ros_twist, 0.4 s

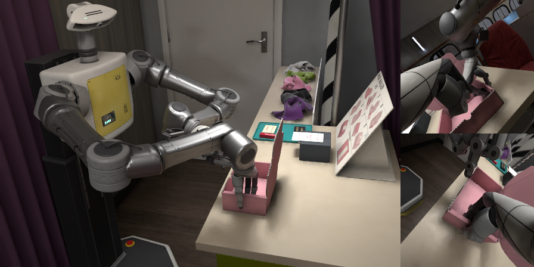R 650 -112 884, 2 -18 -98, -9 98 -18, 4, tips 16 36 133, 26 55 134, 7 57 133, -11 57 130. L 572 -67 976, 47 -11 -87, -85 19 -49, 0, tips 23 -48 87, 19 -52 135, 6 -47 80, -11 -43 72. Base. Camera 995 -1056 1581, -41 81 -41, 91 42 -7

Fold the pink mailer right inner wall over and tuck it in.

right_twist: {linear: {x: 0.000, y: -0.001, z: 0.000}, angular: {x: 0.00, y: 0.00, z: 0.00}}
right_gripper: {position: 0.000}
right_thumb: {thumb_x: 0.000, thumb_y: 0.000, thumb_z: 0.000}
right_index: {index_x: 0.000, index_y: 0.000, index_z: 0.000}
right_middle: {middle_x: 0.000, middle_y: 0.000, middle_z: 0.000}
right_ring: {ring_x: 0.000, ring_y: 0.000, ring_z: 0.000}
left_twist: {linear: {x: 0.045, y: -0.087, z: -0.067}, angular: {x: -0.01, y: -0.05, z: 0.25}}
left_gripper: {position: 0.000}
left_thumb: {thumb_x: 0.000, thumb_y: 0.000, thumb_z: 0.000}
left_index: {index_x: 0.000, index_y: 0.000, index_z: 0.000}
left_middle: {middle_x: 0.000, middle_y: 0.000, middle_z: 0.000}
left_ring: {ring_x: 0.000, ring_y: 0.000, ring_z: 0.000}
cmd_vel: {linear: {x: 0.000, y: 0.000}, angular: {z: 0.000}}
